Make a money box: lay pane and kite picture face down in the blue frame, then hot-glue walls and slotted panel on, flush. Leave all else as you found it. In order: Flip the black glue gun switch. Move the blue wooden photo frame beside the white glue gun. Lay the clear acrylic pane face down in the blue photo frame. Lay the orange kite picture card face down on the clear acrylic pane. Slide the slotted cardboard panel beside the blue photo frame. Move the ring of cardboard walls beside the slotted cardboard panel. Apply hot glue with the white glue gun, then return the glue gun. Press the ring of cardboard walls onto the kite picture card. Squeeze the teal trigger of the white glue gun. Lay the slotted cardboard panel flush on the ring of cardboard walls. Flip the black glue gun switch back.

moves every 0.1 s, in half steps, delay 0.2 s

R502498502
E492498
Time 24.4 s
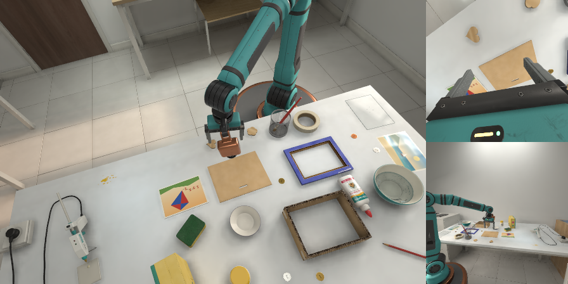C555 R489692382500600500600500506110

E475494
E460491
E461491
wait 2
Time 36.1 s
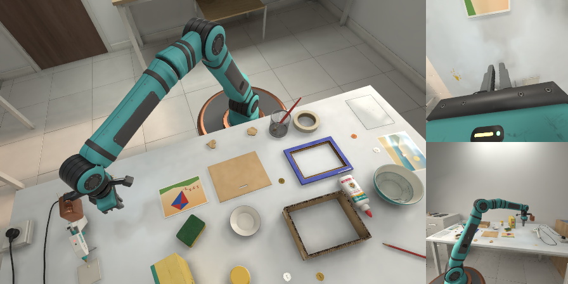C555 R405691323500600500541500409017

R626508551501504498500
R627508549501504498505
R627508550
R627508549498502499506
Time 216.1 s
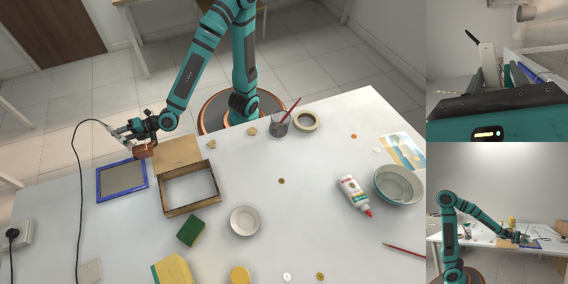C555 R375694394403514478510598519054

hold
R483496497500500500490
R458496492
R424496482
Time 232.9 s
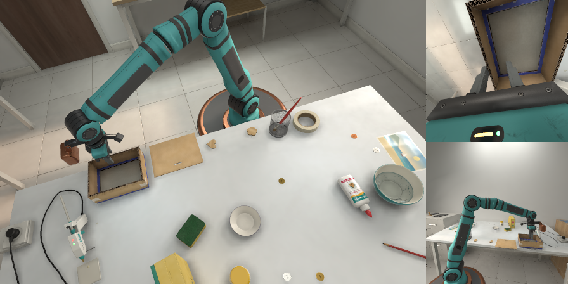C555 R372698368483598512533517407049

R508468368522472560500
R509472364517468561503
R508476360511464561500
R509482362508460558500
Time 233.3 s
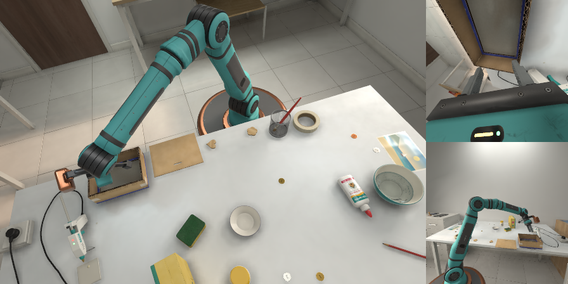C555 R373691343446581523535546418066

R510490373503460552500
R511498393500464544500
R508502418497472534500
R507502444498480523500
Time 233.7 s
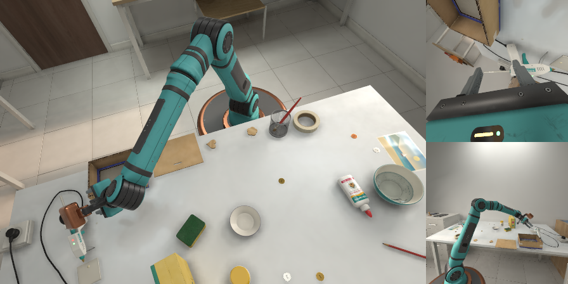C555 R375689317417555509534562429066

R502500472
hold
R501498503500498500500
hold
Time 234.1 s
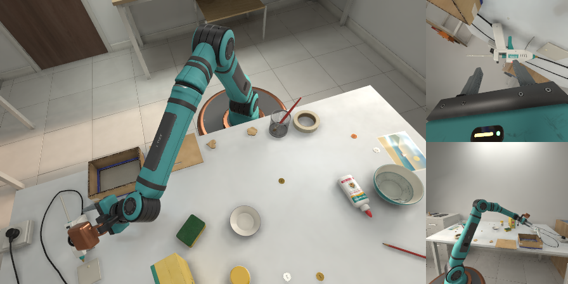C555 R376689307410543499533566433066

hold
hold
hold
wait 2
R501496503
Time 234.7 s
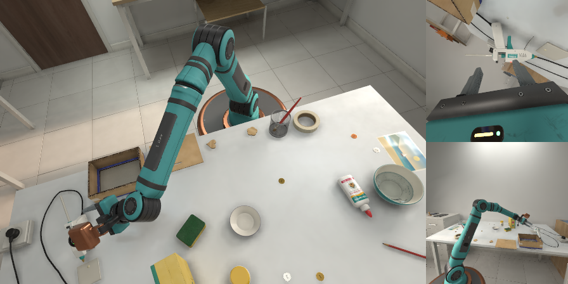C555 R375690307410543498533566433066

hold
hold
R501496503
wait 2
R495508502500502500500
R486522502
R470544501500504500500
R461556503499506502500
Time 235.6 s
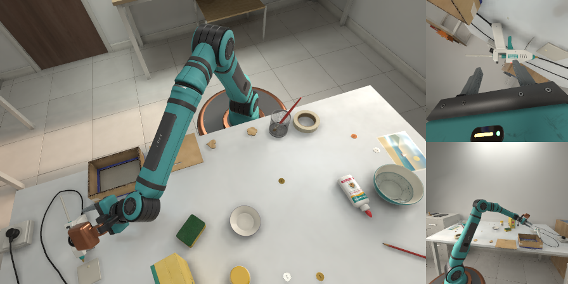C555 R374692308410544499533566433066

R452562503499508502500
R447560504500508500500
R444552503
R442542503
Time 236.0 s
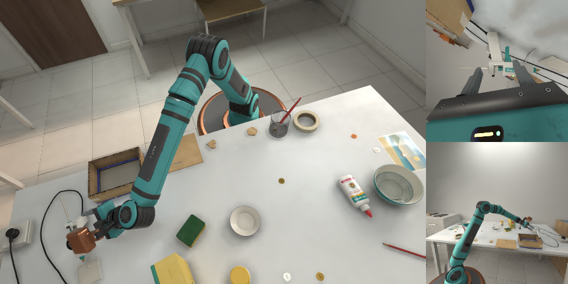C555 R365703308410543503530566431066

R441532505
R446526505
R457518504
R471512503
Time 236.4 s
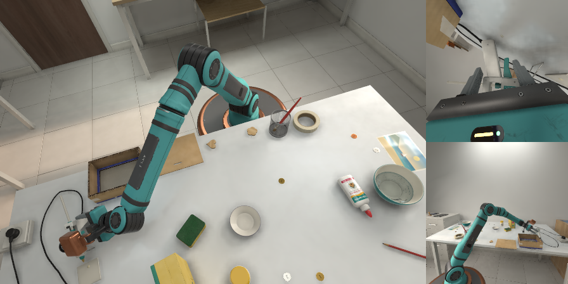C555 R354711308410544504529566431066

R487504501
hold
hold
R501496503498500499497
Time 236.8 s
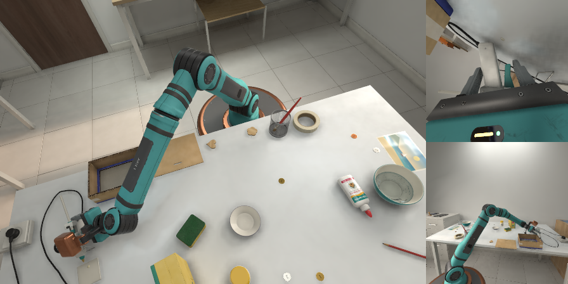C555 R350713308410543504529566431066

hold
R501496503500500500497
hold
R502496501499500502497
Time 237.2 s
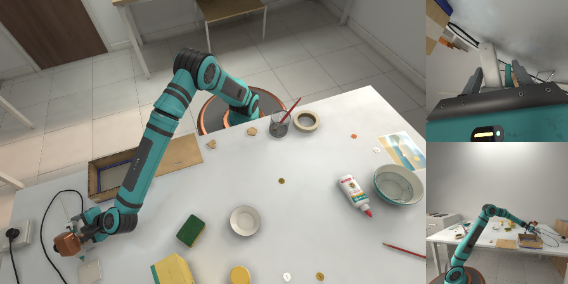C555 R350713308410544503530566431060

hold
R502496501500500500497
hold
R501496503500500500497
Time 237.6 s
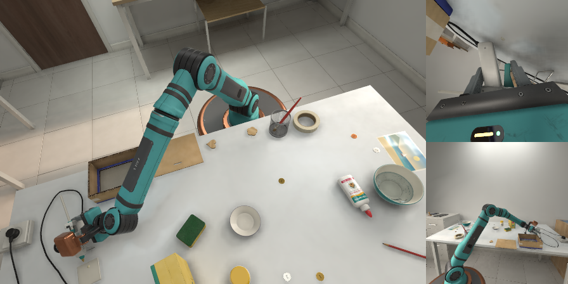C555 R350713308410543503529566431056

hold
R501496503500500500497
hold
R502496501500500500497
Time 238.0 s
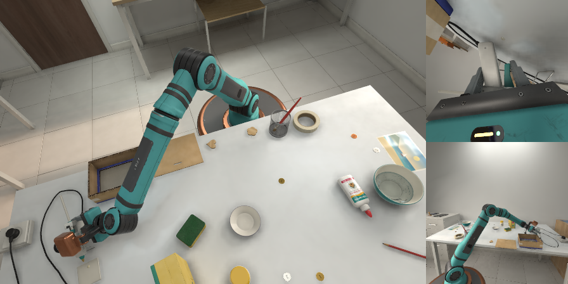C555 R350713308410543503529566431055

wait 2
R501496503500500500497
R501494503
R501482503
R501464503
R502440510503498503500
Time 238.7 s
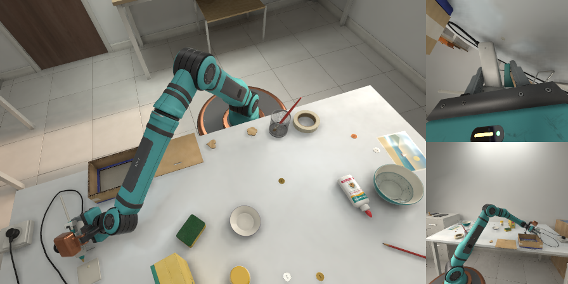C555 R350713308410543504529566431055

R501420522510492507500
R501408544524484510500
R500406565537476516500
R499410580546472520500
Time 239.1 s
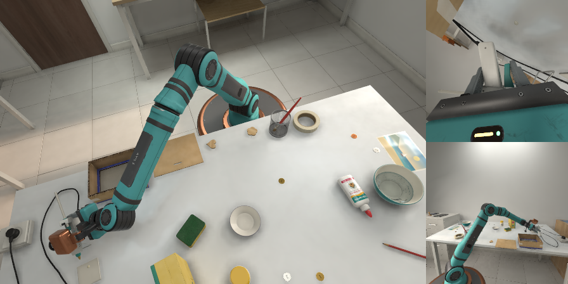C555 R350702310409541503530570435055

R500416584549472522500
R500424583552472523500
R499430582553474522500
R500438581553476521500
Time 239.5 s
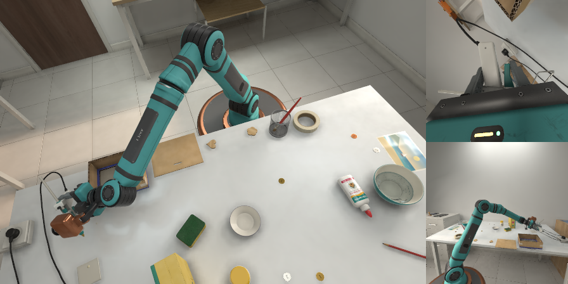C555 R349686325404529496528589465055

R500446580552476522500
R499462572545480520500
R501478558537484515500
R502506538524490510500
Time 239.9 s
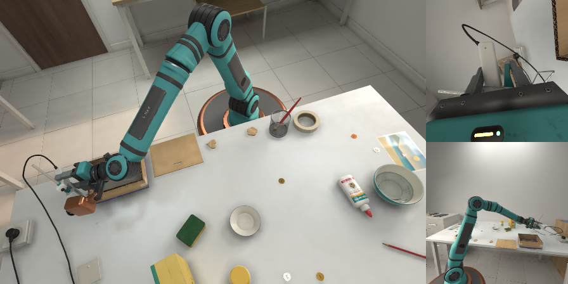C555 R349676338402519489519598498055

R502526518511496505500
R500526507504500502500
hold
hold
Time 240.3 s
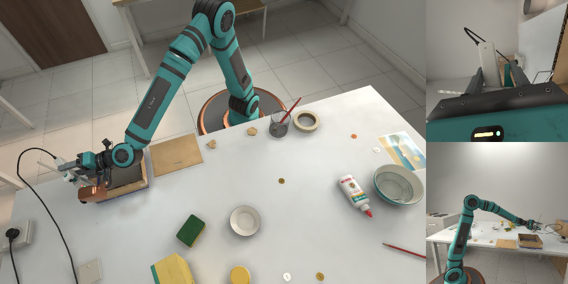C555 R349677346402514484511598518055

hold
hold
hold
hold
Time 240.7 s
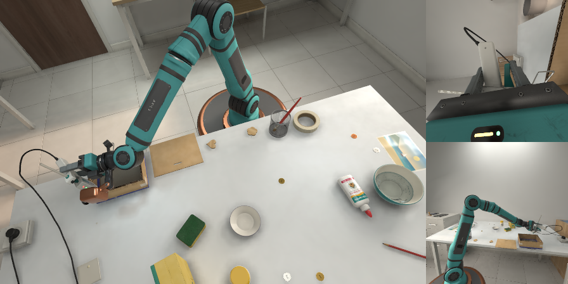C555 R349678346402514485511598518055

R523498512500498500490
R547500521500498500490
R581496532500498500490
R601494536500500500490
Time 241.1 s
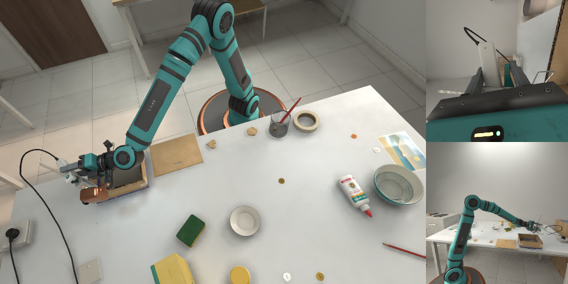C555 R350678347402514484511598519055

R617496540500500500490
R620496543500502500490
R618498540
R606498535500500500490
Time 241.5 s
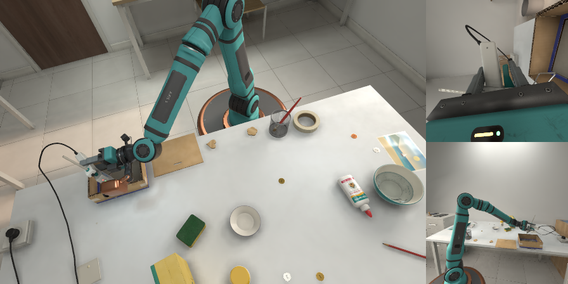C555 R370678354402514484511598519050

R570498523500500500490
R531496511500500500490
R505498502
hold
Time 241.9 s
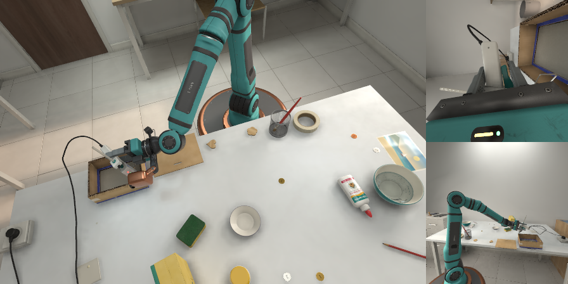C555 R387678360402514484510598519048

hold
hold
R504496500498500501507
R505496497
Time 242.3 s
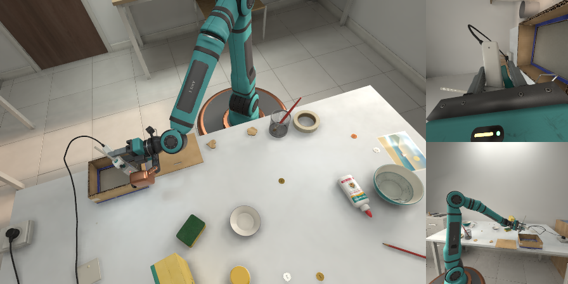C555 R387678359402514484511598519047

R504496498500500500507
R503496501500500500507
R501496502500500500507
hold
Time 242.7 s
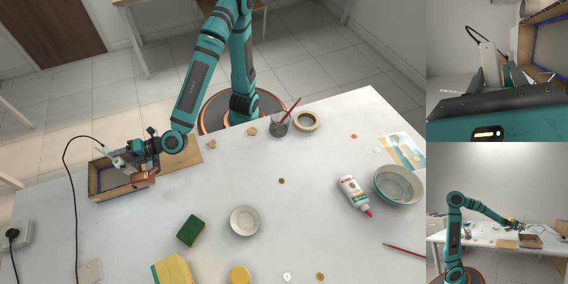C555 R388678359402514484511598519052

R501496502500500500507
hold
R502496503498500501507
hold
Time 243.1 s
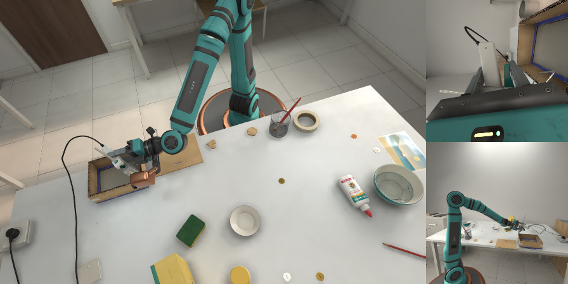C555 R388678359402514484511598519054

R501498502500500500507
hold
R503496501
hold
R500496509498500501490
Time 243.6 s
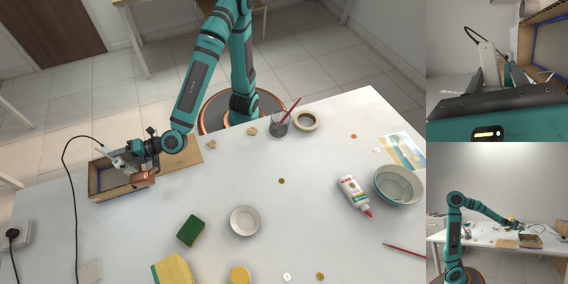C555 R388679359402514484511598519055

R493498529
R484498557500500500490
R475496590500500500490
R466494611500502500490
R464496621500502500490
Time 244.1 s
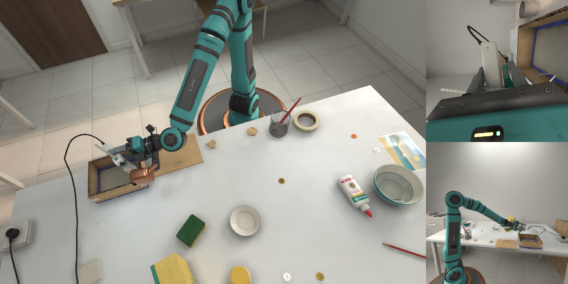C555 R385679365402514483511598519050

R466496620500500500490
R468496614
R474496597
R486498558
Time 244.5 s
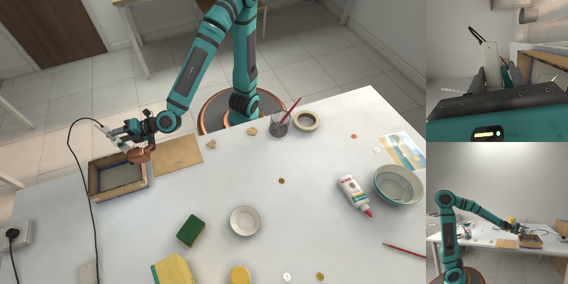C555 R378679388402514483511598519048

hold
hold
R503496501498502501500
R501496502
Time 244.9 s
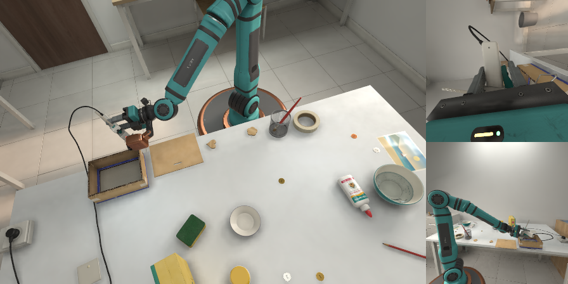C555 R376679397402514484511598519047

hold
R501496502500500500507
R503496498
R504496495500500500507
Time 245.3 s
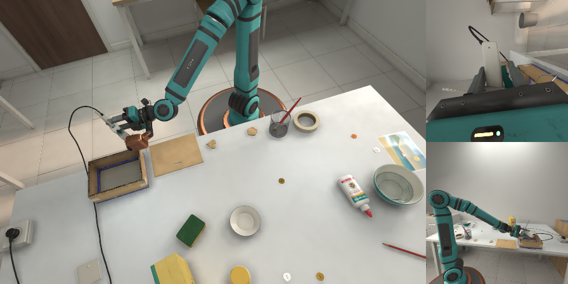C555 R375679397402514484511598519047

R504496495
R504496500500500500507
hold
R502496503498500501507
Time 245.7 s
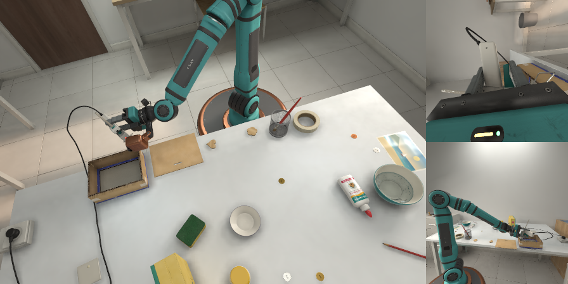C555 R376679396402514484511598519054

hold
R501498502500500500507
hold
hold
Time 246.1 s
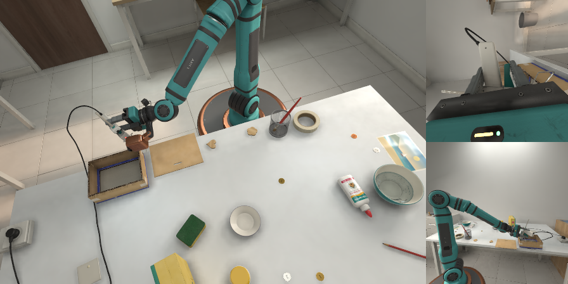C555 R376679396402514484511598519054

R483496498498500501490
R458498492
R423498482500500500490
R399496474500500500490
R383496471500500500490
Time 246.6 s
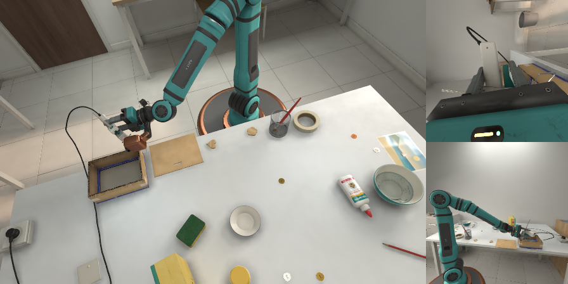C555 R371679395402514484511598518051

R378496467501500502490
R379494466
R380494466
R386494466498500501500
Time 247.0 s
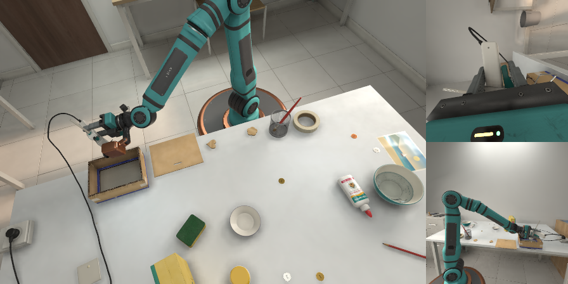C555 R348679389402514484511598519048

R398496470
R435496480
hold
R498492501
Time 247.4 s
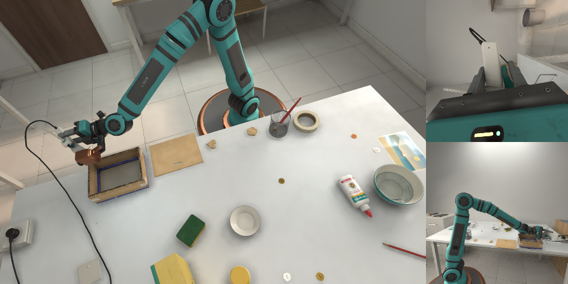C555 R329679383402514484511598519048

hold
hold
hold
R504496502500500500490
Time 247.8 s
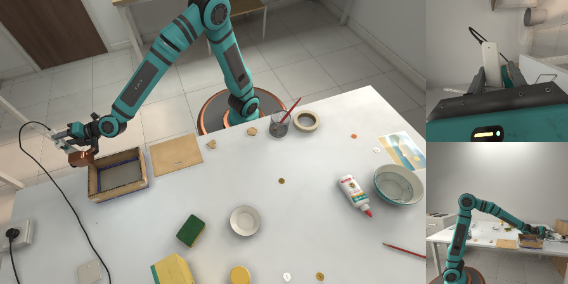C555 R325678382402514484511598519048

R505496501500500500507
R506496499
R506498499500500500507
hold
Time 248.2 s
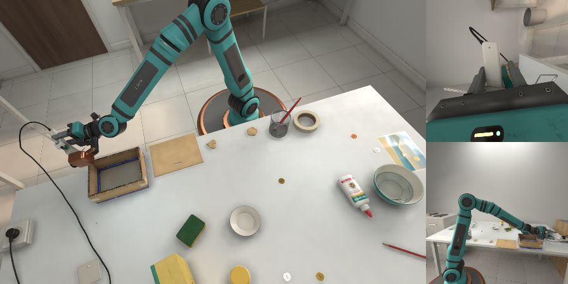C555 R326678382402514484511598519051

R502496503498500501507
R501496502
R501496502500500500507
hold
